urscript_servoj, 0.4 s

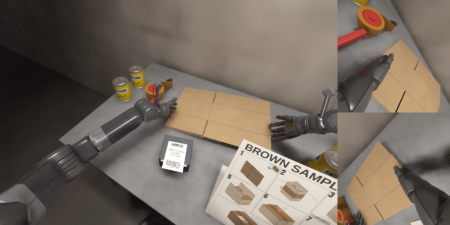R joints 93 76 -114 97 106 -33 104, 499 -344 132, 36 84 -39, 29 -50 -82, 32, tips 56 104 74, 27 141 100, 4 161 92, -18 150 90, -40 123 85. L joints 43 22 -54 84 46 -43 108, 567 -28 87, 12 -94 -33, -76 -30 58, 30, tips 55 -104 74, 27 -144 97, 4 -153 102, -19 -151 89, -41 -129 76. Torso joints 296. Base. Head 5 47. Camera 87 5 624, 65 6 -76, 9 -100 0
servoj([1.6219, 1.3189, -1.9929, 1.6864, 1.8528, -0.5751, 1.8208]) # right
rq_move(170) # right
set_thumb([0.056, 0.104, 0.074]) # right
set_index([0.027, 0.141, 0.100]) # right
set_middle([0.004, 0.161, 0.092]) # right
set_ring([-0.018, 0.150, 0.090]) # right
set_little([-0.040, 0.123, 0.085]) # right
servoj([0.7559, 0.3863, -0.9421, 1.4683, 0.7946, -0.7459, 1.8909]) # left
rq_move(176) # left
set_thumb([0.055, -0.104, 0.074]) # left
set_index([0.027, -0.144, 0.097]) # left
set_middle([0.004, -0.153, 0.102]) # left
set_ring([-0.019, -0.151, 0.089]) # left
set_little([-0.041, -0.129, 0.076]) # left
set_torso([0.296])
set_base([0.000, 0.000, 0.0000])
set_head([0.0889, 0.8196])

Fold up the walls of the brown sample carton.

servoj([1.5747, 1.3006, -1.9597, 1.6764, 2.0093, -0.5417, 1.6943]) # right
rq_move(211) # right
set_thumb([0.055, 0.104, 0.074]) # right
set_index([0.027, 0.143, 0.097]) # right
set_middle([0.003, 0.131, 0.121]) # right
set_ring([-0.017, 0.134, 0.108]) # right
set_little([-0.040, 0.122, 0.086]) # right
servoj([0.7460, 0.3619, -0.9552, 1.4282, 0.9522, -0.6696, 1.8044]) # left
rq_move(177) # left
set_ring([-0.020, -0.129, 0.111]) # left
set_little([-0.039, -0.104, 0.101]) # left
set_base([0.000, 0.000, 0.0003])
